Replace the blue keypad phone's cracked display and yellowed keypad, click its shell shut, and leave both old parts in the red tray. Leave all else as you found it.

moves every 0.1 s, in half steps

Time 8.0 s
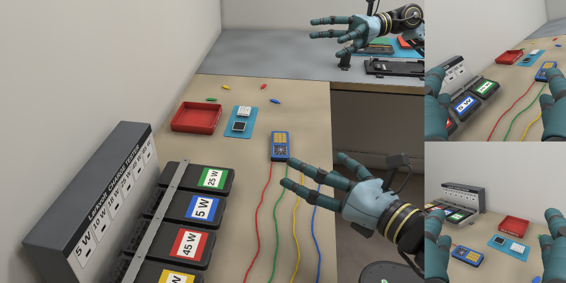C537 R570581462404507474474497596112t519434631i519566631m481566631r481434631e683620457 L541599357444507583578537550111t519566631i519434631m481434631r481566631e640623293

hold
R502500498 B503497505
B510489518
L500500502 B519479535
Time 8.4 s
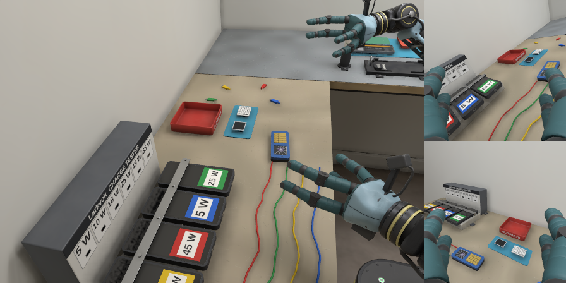C537 R566580461405507470470497595112t519434631i519566631m481566631r481434631e680620460 L540599356441507581576537553111t519566631i519434631m481434631r481566631e640623295

R495504510 B528470550
B534465560
B537462565
B536463564
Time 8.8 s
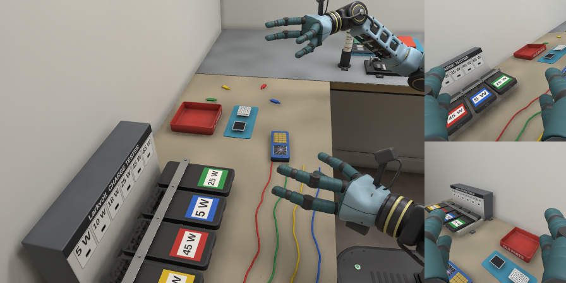C537 R539581464412507453453498588112t519434631i519566631m481566631r481434631e655620481 L534599355427507568566537566111t519566631i519434631m481434631r481566631e644623311

B533467557
B526474546
B517482531
B507492514
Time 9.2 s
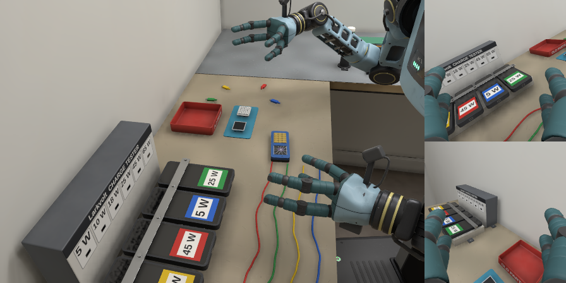C537 R521581462418507443442498582112t519434631i519566631m481566631r481434631e631620494 L529599353420508559557537573111t519566631i519434631m481434631r481566631e645623325

hold
hold
hold
hold
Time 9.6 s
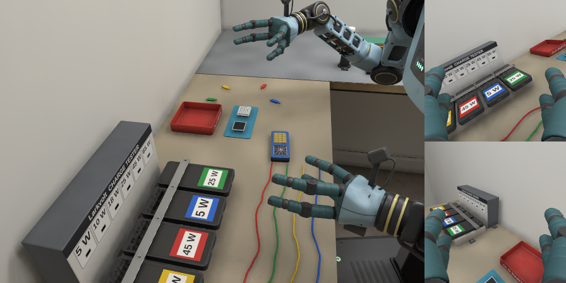C537 R523581461418507443443497582112t519434631i519566631m481566631r481434631e631620495 L530599352420507559557537573111t519566631i519434631m481434631r481566631e645623325

hold
hold
hold
hold
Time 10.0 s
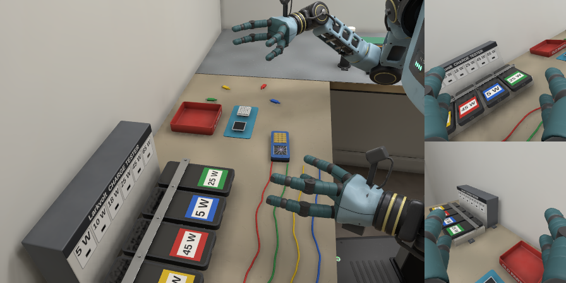C537 R522581461418507443443498582112t519434631i519566631m481566631r481434631e631620495 L530599353420507559557537573111t519566631i519434631m481434631r481566631e645623326

hold
hold
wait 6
R508510499504492496500t500504500i500496500m500496500r500504500 L496496538483516514500t500495500i500505500m500505500r500495500
R514522499509484495500t500505500i500495500m500495500r500505500 L493492576463532531500t500488500i500512500m500512500r500488500
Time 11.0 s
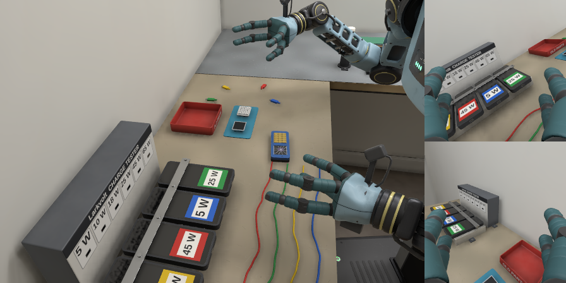C537 R523582461419508441441497581112t519436631i519564631m481564631r481436631e631619495 L530599355422507562558542569111t519563631i519436631m481436631r481564631e645623325

R518530498513478491500 L492488608445544545500t500488500i500512500m500512500r500488500
R520534498513476491500t500504500i500496500m500496500r500504500 L494488620439550552500t500489500i500511500m500511500r500489500
R522534498515476491500t500505500i500496500m500496500r500504500 L500488623436554558500t500489500i500511500m500511500r500489500
R522534498515476491500i500496500m500496500r500504500 L507490619434556562500t500489500i500511500m500511500r500489500e392500455
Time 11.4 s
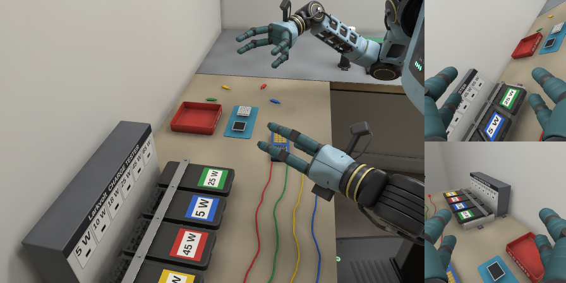C537 R526588461428517432431495572100t519442631i519559631m481559631r481441631e631618498 L529597375438510578555576533082t519548631i519450631m481450631r481550631e632624317

R522534498515476489500t500504500i500496500m500496500r500504500 L513494614436556564500t500489500i500511500m500511500r500489500
R522534498515474489500t500504500i500496500m500496500r500504500 L518496606436556564500t500499500i500504500m500504500r500496500
R522536498515474489500t500504500i500496500m500496500r500504500 L523502599437556566500t500488499i500519499m500519499r500481499
R522536496515474489500t500504500i500496500m500496500r500504500 L526506589437556566500t500496500i500504500m500504500r500496500
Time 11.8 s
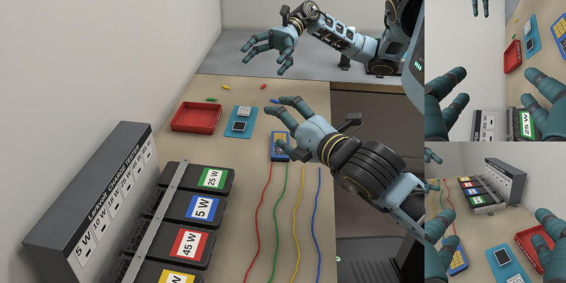C537 R529593460438525426422493563092t519446631i519555632m481555632r481445632e631615501 L531596391456520588532595495067t519542631i519459631m481459631r481541631e615623312

R522534496515476489500t500504500i500496500m500496500r500504500 L526510581439556568500t500499500
R523534494515476491500t500504500i500496500m500496500r500504500 L529514573439558568500t500502500i500497500m500497500r500503500
R523536494515476491500t500504500i500496500m500496500r500504500 L528518563439558568500e401470503
R521536494515474489500t500504500i500496500m500496500r500504500 L527522555439558568500t500499500
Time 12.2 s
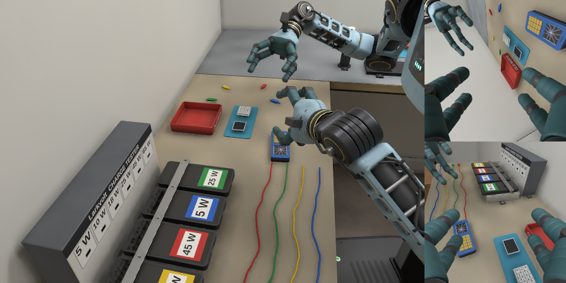C537 R533600459451535420413493550082t519452631i519550631m481550631r481450631e629613505 L536600404475539588483588456060t519539631i519462631m481462631r481538631e598619310

R521536492515474489500t500504500i500496500m500496500r500504500 L524524544441560567500
R521536490515474489500t500504499i500496500m500496500r500504500 L521528536442560565500
R521538488515476489500t500504497i500496500m500496500r500504500 L518530526442560565500
R522540484515476489500t500505493i500496498m500496498r500504498 L515532515440560563500
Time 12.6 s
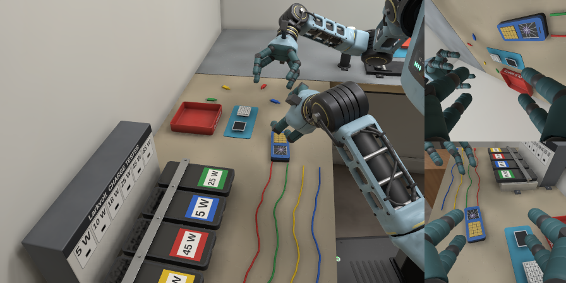C537 R536605458463543418408494538074t519456630i519546631m481546631r481454631e627610508 L539604410484557580444562445060t519538631i519462631m481462631r481538631e584613312

R520542480515476489500t500505491i500496496m500496496r500504496 L509534507438562560500
R518542476515474489500t500505491i500495493m500495493r500505493 L504534498438562558500
R517544469515474491500t500506492i500495491m500495491r500505491 L499532490436562556500
R516546461513476491500t500507493i500495491m500495491r500505491 L492530479435562554500
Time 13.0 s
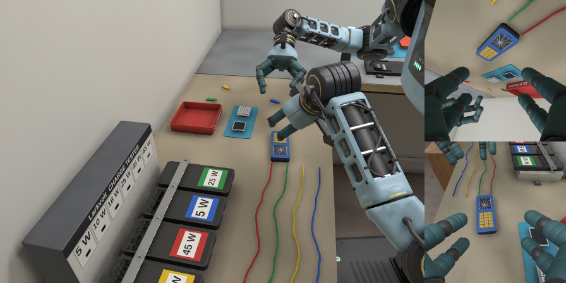C537 R539614454479553418403498523059t519464619i519539624m481539624r481460624e623607511 L540611410486579559410514459059t519538631i519462631m481462631r481538631e573605314

R513544449511480493500t500507494i500495492m500495492r500505492 L485528470431562550500
R508542440509486495500t500507494i500494493m500494493r500506493 L479528468428562543500
R502536436506490497500i500493494m500493494r500507494 L479538486425562531500
R496530433t500504496i500493494m500493494r500507494 L483548512426558519500
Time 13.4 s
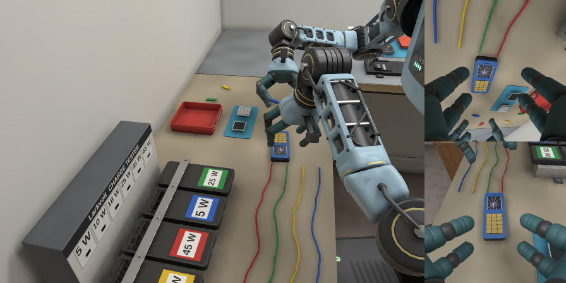C537 R540621445488557419401500515044t519472612i519532616m481532616r481468616e618607512 L536617406482594530402483494059t519538631i519462631m481462631r481538631e563595319

R494526433t500503497i500494495m500494495r500506495 L491556547438544500500
R492522433t500503498i500496496m500496496r500504496 L503560575451528483500
R494520439t500503499i500497497m500497497r500503497 L510558587464514472500e473472634
R495516447t500504499i500497497m500497497r500503497 L512550584475504471500e486476623
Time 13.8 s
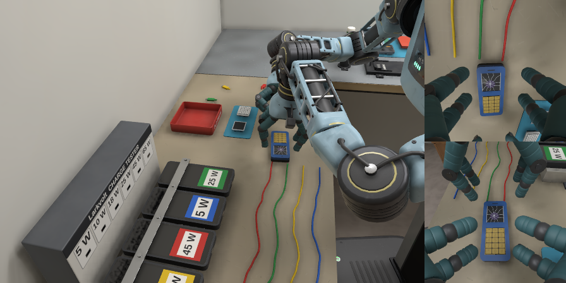C537 R539625435489557419401500514035t519476610i519527611m481527611r481473611e614610509 L536627417494600505401493515059t519538631i519462631m481462631r481538631e556589338

R497510464i500497498m500497498r500503498 L510534559484500480500
Rt500506499i500497498m500497498r500503498
Rt500505500i500496499m500496499r500504499
Rt500505500i500496499m500496499r500504499
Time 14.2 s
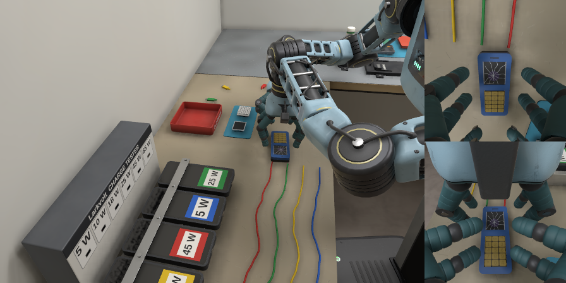C537 R539626431489557419401500514026t519482609i519523609m481523609r481477609e612611508 L537630422500600499401500514059t519538631i519462631m481462631r481538631e555587349

Rt500505500i500495500m500495500r500505500
Rt500505500i500495500m500495500r500505500
Rt500505500i500495500m500495500r500505500
Rt500505500i500495500m500495500r500505500
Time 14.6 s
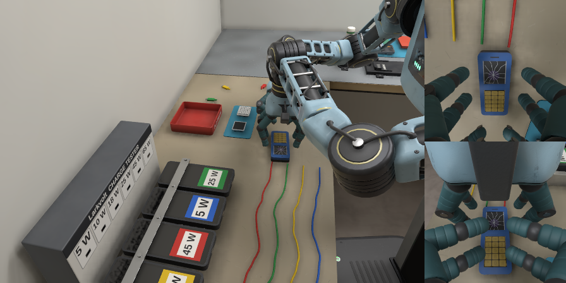C537 R538626431488557419401500514015t519487609i519518609m481518609r481482609e612611508 L537630422500600500401500514059t519538631i519462631m481462631r481538631e555587349

R502498496t500505500i500495500m500495500r500505500
Rt500505500i500495500m500495500r500505500 L504498496
Rt500505500i500495500m500495500r500505500
Rt500505500i500495500m500495500r500505500 L502498498
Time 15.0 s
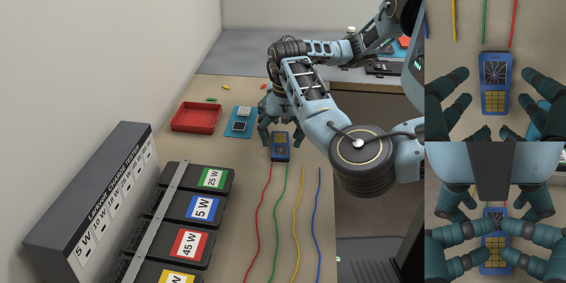C537 R539626431488557419401500514003t519493609i519513609m481513609r481487609e612611508 L537630422500600500401500514059t519538631i519462631m481462631r481538631e555587349

Ri500495500m500495500r500505500
Ri500495500m500495500r500505500
Ri500495500m500495500r500505500
Ri500495500m500495500r500505500
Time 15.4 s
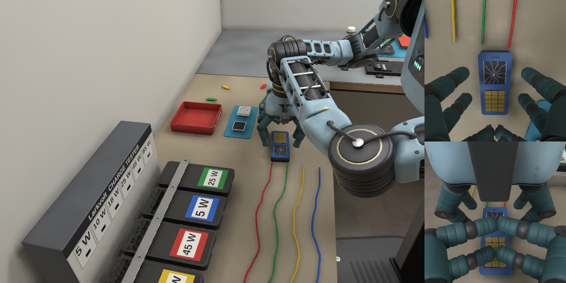C537 R539626431488557419401500514000t519495610i519508610m481507609r481493609e612611508 L537630422500600500401500514059t519538631i519462631m481462631r481538631e555587349

R503510490t500502499i500497498m500498499r500502499 L503512494
R500528478t500502498i500497497m500498498r500502498 L501536486
R499544474502502500500 L502552484
R498552478 L501550488
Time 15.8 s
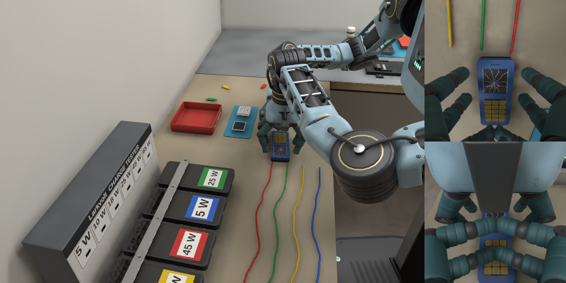C537 R538630428488557419401500514000t519496609i519508609m481506609r481493609e612612506 L537635421500600500401500514059t519538631i519462631m481462631r481538631e556589347

R499550486 L501538492
R503540492i500498498
R503532494500500500500t500501499
R503526494 L502502498
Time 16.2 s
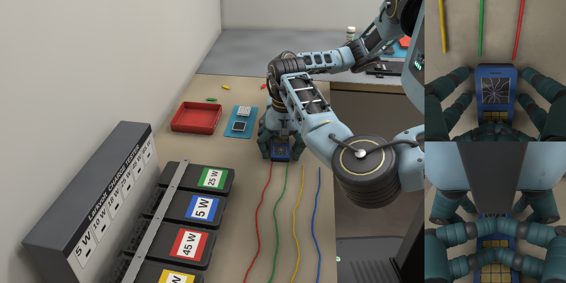C537 R538635427488557419401500515000t519496609i519508609m481506608r481494608e613614505 L537639420500600500401500514059t519538631i519462631m481462631r481538631e557591347

R502528496
R500528496
Rt500501499m500499501
Rm500499502r500500502
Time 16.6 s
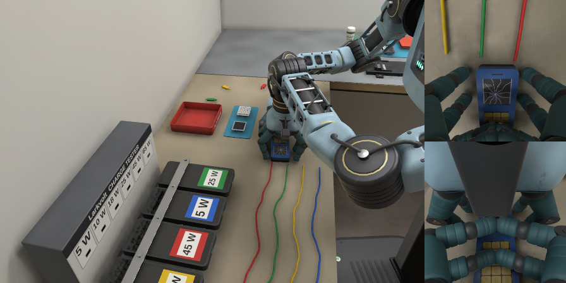C537 R538636427487558420401499515000t519495609i519508609m481507605r481494605e612614505 L538639420500600500401500514059t519538631i519462631m481462631r481538631e557591347

Ri500498498
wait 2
Ri500499499
Rt500500499
L496502504
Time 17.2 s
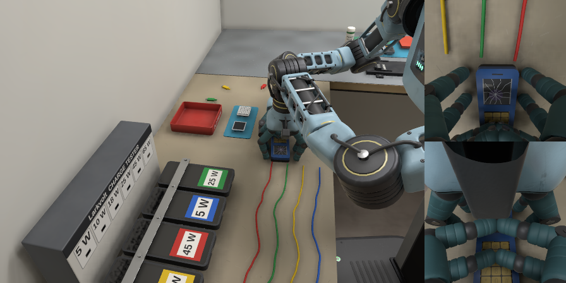C537 R538636426487559420401499515000t519495608i519508609m481507605r481494605e612614505 L537639420500600500401500514059t519538631i519462631m481462631r481538631e557591347

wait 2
Rt500501500i500498499 L496500502
hold
Rm500500503
Rr500500503
Lt500495500i500504500m500504500r500496500
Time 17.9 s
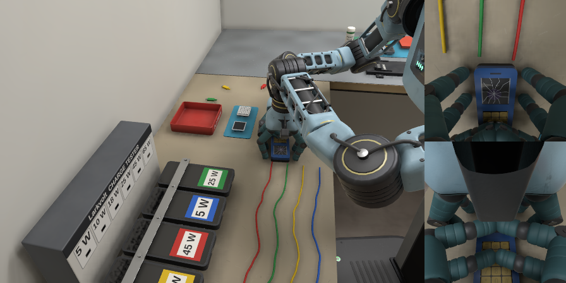C537 R538636426487559420401499515000t519495609i519508609m481507605r481494604e612614505 L537639420500600500401500514059t519538631i519462631m481462631r481538631e557591347

Li500505500m500505500r500495500
Lt500495500
Lt500495500i500505500m500505500r500495500
Lt500495500i500505500m500505500r500495500
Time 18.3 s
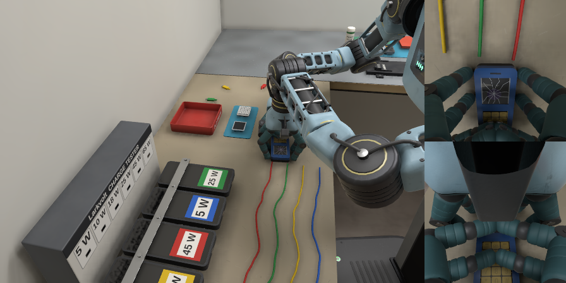C537 R538636426487559420401499515000t519495609i519508609m481507604r481494604e612614505 L537639420500600500401500514049t519532631i519467631m481467631r481533631e557591347

Lt500495500i500505500m500505500r500495500
Rt500502499 Lt500500499i500506500m500506500r500494500
Lt500493499i500510498m500510498r500490498
Lt500474491i500538484m500538484r500463484
Lt500459479i500555462m500555462r500444462
Lt500455473i500559451m500559451r500441451
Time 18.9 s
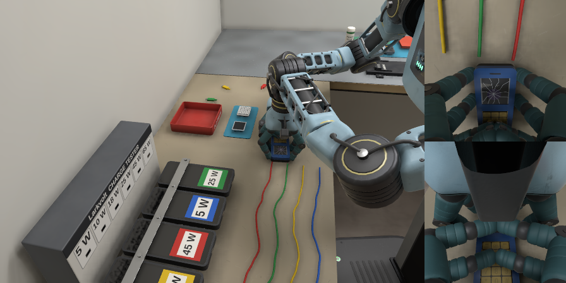C537 R538636426487559420401499515000t519495608i519508609m481507604r481494604e612614505 L537639420500600500401500514041t519528630i519471631m481471631r481529631e557591347

L500498502
Rt500501499r500499503 L500494502
L500494502t500457475r500443452
L498490502
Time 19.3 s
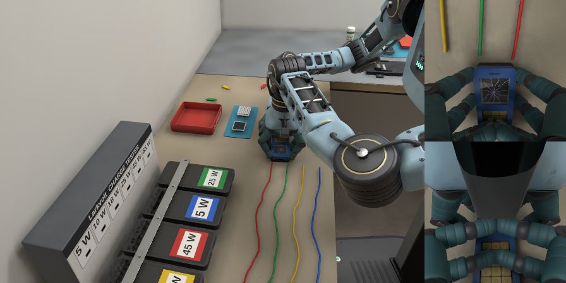C537 R538636426487559420401499515000t519495608i519508609m481507604r481494604e612614505 L537638420500600500401500514040t519527630i519471631m481471631r481528631e557591347

hold
hold
hold
R502502504e509506495
R503480508 L498496498
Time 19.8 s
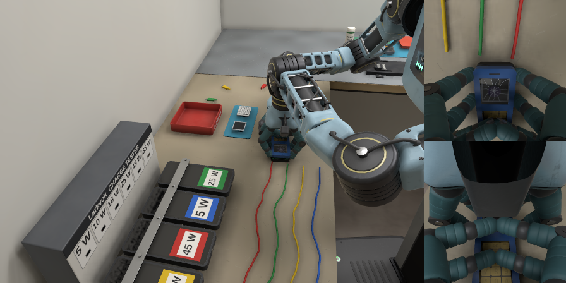C537 R538636426487559420401499515000t519495608i519508609m481507604r481494604e612614505 L537638420500600499401500514040t519527630i519471631m481471631r481528631e556590348

R503458512t500500499 L496482482
R505440513496500500500 L496466457502500500500
R506440505506500499500i500499499 L494460421504500504500
R505452492518500498500t500501500r500501500 L491460389505500511500
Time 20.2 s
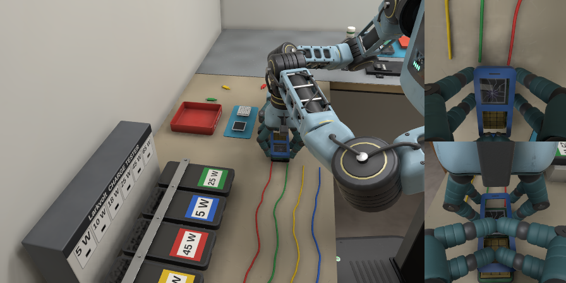C537 R538629429488559420401500515000t519495608i519508609m481507608r481492608e612612507 L536634415499600500401499514040t519527630i519471631m481471631r481528631e556590342

R500476478530500497500m500499500 L485468368508500519500
R497498468539500494500r500502500 L483472360509500527500
R496510461545500494500i500498499 L484476356511500533500
R496516459547500492500 L488478356511500535500
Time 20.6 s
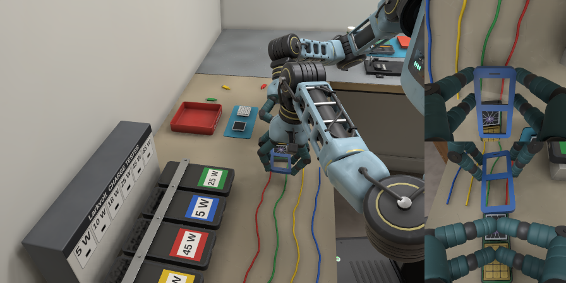C537 R538627425490573432401500515000t519495608i519508609m481507608r481493608e601611506 L533629394486599506402485514040t519527630i519471631m481471631r481528631e560589318

R494518457549500495500 L488480370509500531500
R494520457549500495500m500498499 L492484393507500527500
R494520457551500495500r500502499 L495490429
R496518459547500494500e417500424
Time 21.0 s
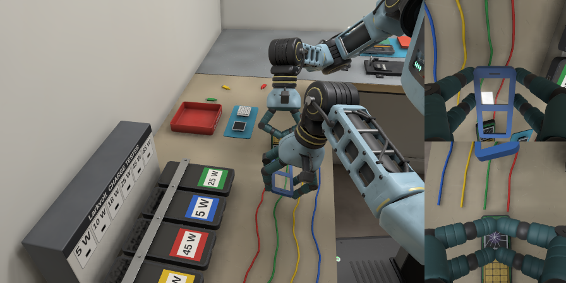C537 R537631418494589454401500514000t519495609i519508609m481507608r481493608e586610498 L530626376471595511406469512040t519527630i519471631m481471631r481528631e571586299

R497512472535500495500
hold
hold
hold
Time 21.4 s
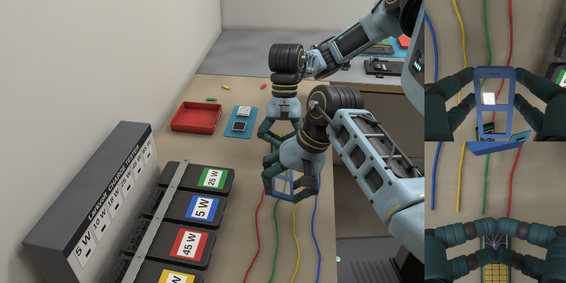C537 R536633415496595468401500515000t519495609i519508609m481507608r481493608e579610490 L530626374470595511406468513040t519527630i519471631m481471631r481528631e572585297

hold
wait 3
L504500498
hold
hold
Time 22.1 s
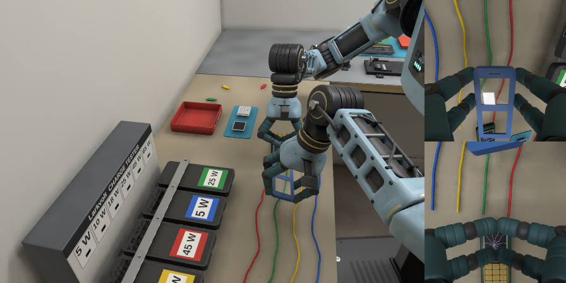C537 R536633415496595468401500514000t519495609i519508609m481507608r481493608e579610490 L530626374470595511406468513040t519527630i519471631m481471631r481528631e572585297

hold
hold
R502508500t500499500i500500499m500500499r500499500
R502516502t500491501i500507500m500507501r500493501
R502522502t500483501i500515501m500515501r500485501
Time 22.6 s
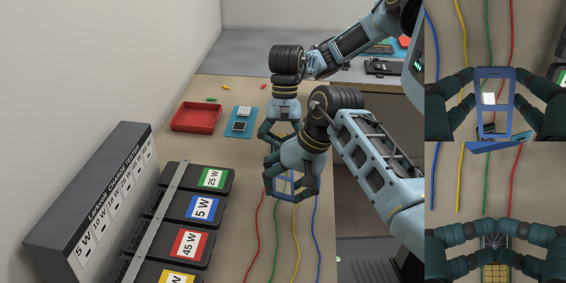C537 R536634415496595468401500514000t519493609i519509608m481508608r481492608e579611490 L530626374470595511406469513040t519527630i519471631m481471631r481528631e573585297

R504524504500498502500t500481500i500516501m500517501r500483501
R502522502t500487500
R502520502t500494500
R502516502t500499500i500502500m500503500
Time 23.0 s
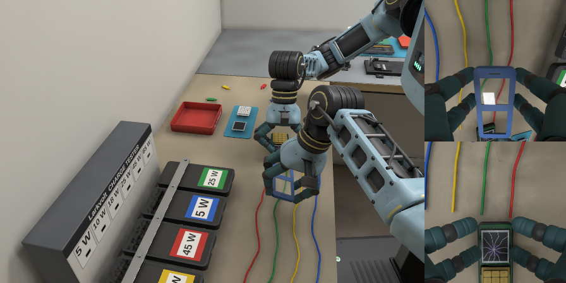C537 R536637415495595468401500514033t519475609i519524610m481524609r481476609e581611491 L530626374470595511406469513040t519527630i519471631m481471631r481528631e573585297

R502512500
R502510500 Lt500458476i500558450m500558450
R502508500
hold
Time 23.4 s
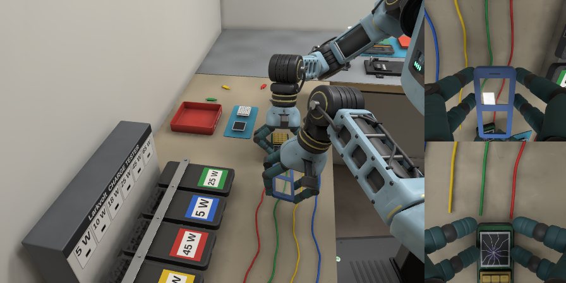C537 R536639415495595468401499514034t519475609i519525610m481525609r481475609e582611492 L530626374470595511406469513040t519527630i519471631m481471631r481528631e573585297

hold
hold
R502500500
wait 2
Rt500505500i500496500m500495500r500505500
hold
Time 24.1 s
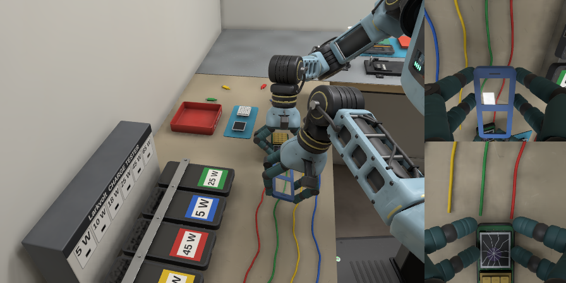C537 R536640415495595468401499514032t519476609i519524610m481524609r481476609e582612492 L530626374470595511406469513040t519527630i519471631m481471631r481528631e573585297

Rt500505500i500496500m500495500
Rt500501499i500498499m500498499r500502499
Rt500503499i500495498m500496498r500504498
Rt500501499i500498499m500499499r500502499
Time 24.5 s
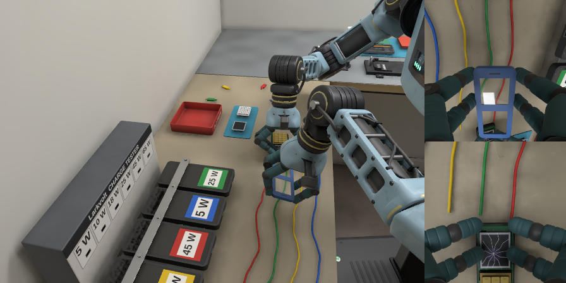C537 R536640415495595468401499514022t519481609i519519609m481520609r481480609e582612492 L530626374470595511406469513040t519527630i519471631m481471631r481528631e573585297

R502486500t500503499i500496498m500496498r500504498
R502462500t500503498i500495497m500493496r500507496
R493438507t500503498i500495497
R478422520500502500500
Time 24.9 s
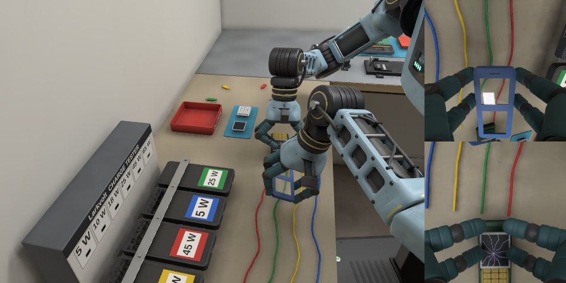C537 R536634416495595468401499514014t519484607i519515606m481520609r481480609e580610492 L530626374470595511406469513040t519527630i519471631m481471631r481528631e573585297

R456428540t500498502i500503503m500498500r500503500e462458516
R432450562500504500500e469454525
R414472576500506500500m500497500
R403486585500506500500r500504499 L502498502
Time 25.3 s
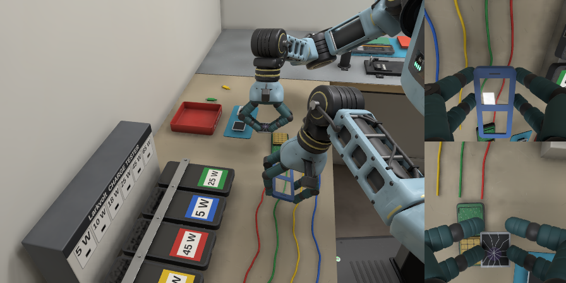C537 R525626425495595468401500516019t519482609i519517609m481520610r481480610e575604495 L530626374470595511406468513040t519527630i519471631m481471631r481528631e573585297

R399494589500506500500m500496499
R399498591500506500500
R399498591500506502500m500495498r500504498
R399498591502506502500r500505498
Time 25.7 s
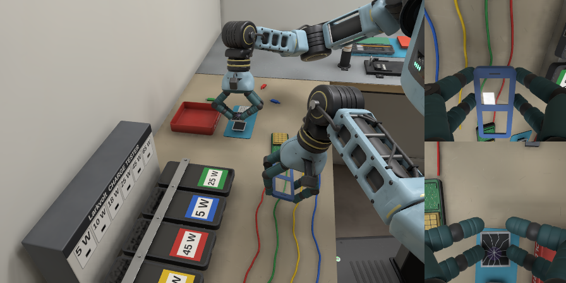C537 R508626440494595468402501519020t519482609i519518609m481520610r481480610e572599497 L530626374470595511406468513040t519527630i519471631m481471631r481528631e572585297

R399498591502506502500
R399500591502506502500m500494497r500505497
R399500591502506502500r500506497
R399500589502506502500
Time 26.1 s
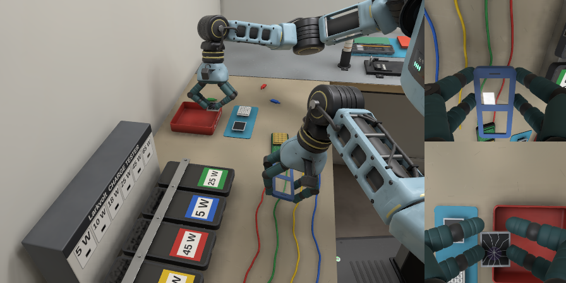C537 R491626454494595468402501522020t519482609i519518609m481520610r481480610e567592495 L530626374470595511406468513040t519527630i519471631m481471631r481528631e572585297

R412508578502506502500m500493496r500506496
R436526558
R462532537r500507496
Rm500492495r500507495
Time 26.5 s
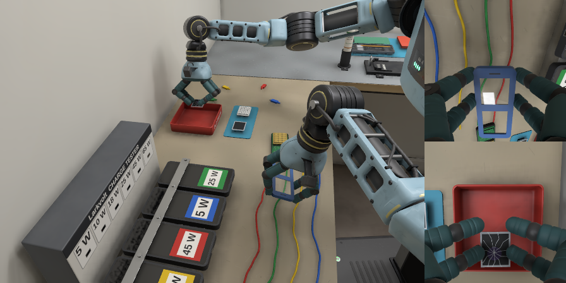C537 R481629463493595468403501524020t519482609i519518609m481520610r481480610e561587491 L530626374470595511406469513040t519527630i519471631m481471631r481528631e572585297

R495512508
Rr500508495
Rr500508495
Rm500491494
Rr500509494
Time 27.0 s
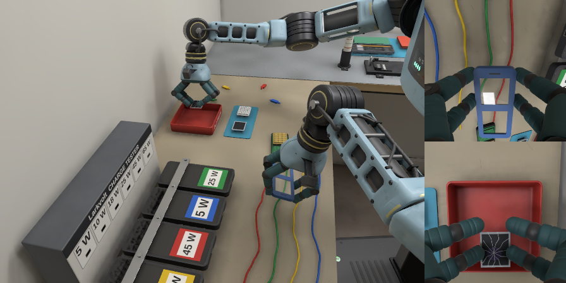C537 R480630464492595469403500524020t519482609i519518609m481520610r481480610e561587490 L530626374470595511406469513040t519527630i519471631m481471631r481528631e572585297

R504508504
R508522517500502500500
R510538523m500490494r500510494e510518501
R508550521m500490493
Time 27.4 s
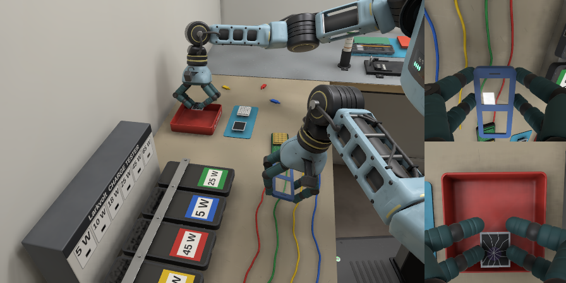C537 R481634466492595469403500525020t519482609i519518609m481520610r481480610e561588491 L530626374470595511406469513040t519527630i519471631m481471631r481528631e572585297

R507552513r500510493
R504544504m500489493r500511493
R504532500
hold
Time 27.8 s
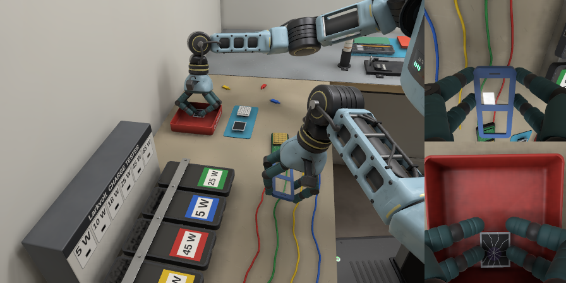C537 R481641467492595469403500525020t519482609i519518609m481520610r481480610e562591490 L530626374470595511406469513040t519527630i519471631m481471631r481528631e572585297

Rm500488492r500512492 Lt499458477i501558449
hold
hold
Rt500494500i500506500m500494493r500507493
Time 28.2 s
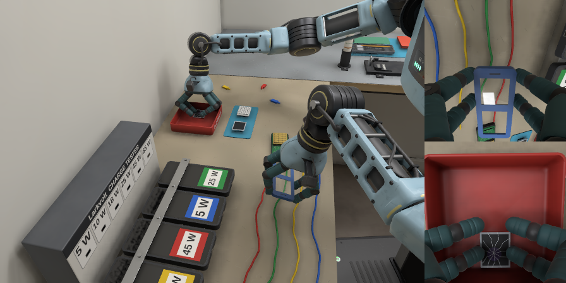C537 R481641467492595469403500525020t519482609i519518609m481520610r481480610e562591490 L531626374470595511406468513040t518528630i519471631m481471631r481528631e572585297

Rt500491502i500509502m500497496r500504496
Rm500498497r500502497
Rm500499498r500501498
Rm500500499r500500499
Rm500501500r500499500
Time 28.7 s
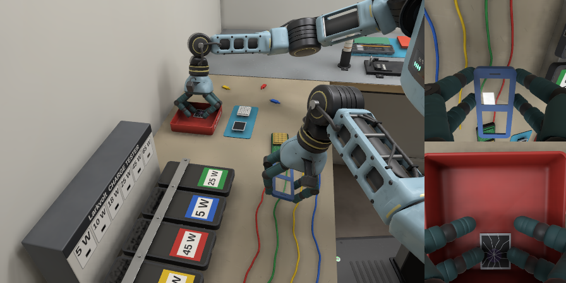C537 R481642467492595469403500525037t519474611i519527611m481520607r481480607e562591490 L530626374470595511406469513040t518528630i519471631m481471631r481528631e572585297

Rm500502502r500498501
Rm500504503r500495502
Rm500505503r500495503
Rm500505502r500495503
Rm500504502
